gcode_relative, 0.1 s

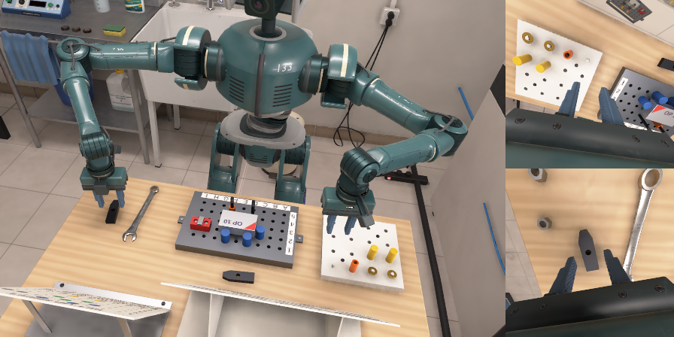R 388 -375 25, 1 0 -100, -22 98 0, 47. L 440 252 133, 0 -1 -100, 13 -99 1, 33. Base. Camera 1059 107 874, -72 -9 -68, -16 99 5

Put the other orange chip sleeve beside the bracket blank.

T2 G91 G1 X4.7 Y15.2 Z-14.9 A-0.1 B0.1 C0.4 S32.9
